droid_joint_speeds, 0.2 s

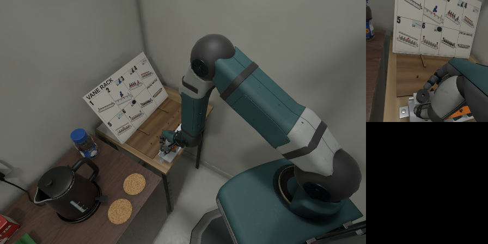R joints -31 60 120 -40 34, 466 277 80, -5 36 -93, 100 7 -3, 21, tips 13 22 124, 16 72 125, 7 44 69. Torso joints 822. Base. Camera -9 342 878, 59 -20 -79, -32 -95 0

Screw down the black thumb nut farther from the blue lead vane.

[0.00, 0.00, 0.00, 0.00, 0.00, 0.78, 0.006, 0.000, 0.001, 0.000, 0.000, 0.000, -0.005, -0.002, 0.017, 0.000, 0.000, 0.000, 0.00]
